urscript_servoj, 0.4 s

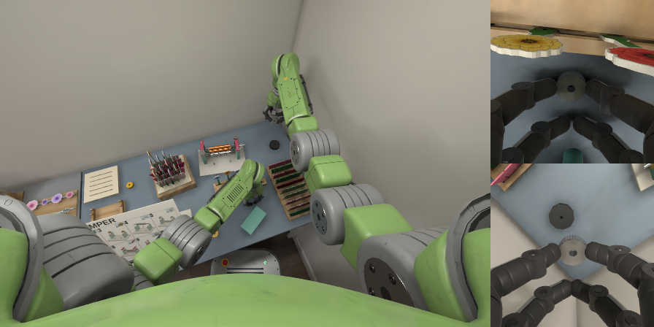R joints -7 40 22 34 142 112 78, 679 -132 224, 8 -2 -100, 31 95 1, 18, tips 18 -16 146, 18 18 146, -18 4 146, -18 -7 146. L joints -35 -12 49 38 156 93 -60, 382 -29 16, -6 -3 -100, 40 -92 0, 22, tips 18 18 146, 18 -20 146, -18 -9 147, -18 9 147. Torso joints 847. Base. Head 0 62. Camera 99 -1 895, 47 0 -88, 0 -100 0
servoj([-0.1217, 0.7017, 0.3803, 0.6016, 2.4725, 1.9633, 1.3627]) # right
rq_move(218) # right
set_thumb([0.018, -0.016, 0.146]) # right
set_index([0.018, 0.018, 0.146]) # right
set_middle([-0.018, 0.004, 0.146]) # right
set_ring([-0.018, -0.007, 0.146]) # right
servoj([-0.6096, -0.2072, 0.8635, 0.6662, 2.7151, 1.6181, -1.0485]) # left
rq_move(210) # left
set_thumb([0.018, 0.018, 0.146]) # left
set_index([0.018, -0.020, 0.146]) # left
set_middle([-0.018, -0.009, 0.147]) # left
set_ring([-0.018, 0.009, 0.147]) # left
set_torso([0.847])
set_base([0.000, 0.000, 0.0000])
set_head([-0.0004, 1.0813])

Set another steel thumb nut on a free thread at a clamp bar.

rq_move(248) # right
set_thumb([0.018, -0.007, 0.143]) # right
set_index([0.018, 0.005, 0.141]) # right
set_middle([-0.018, -0.009, 0.140]) # right
set_ring([-0.018, 0.006, 0.140]) # right
rq_move(246) # left
set_thumb([0.018, 0.010, 0.144]) # left
set_index([0.018, -0.009, 0.143]) # left
set_middle([-0.018, 0.004, 0.142]) # left
set_ring([-0.018, -0.003, 0.141]) # left
set_base([0.000, 0.000, 0.0002])
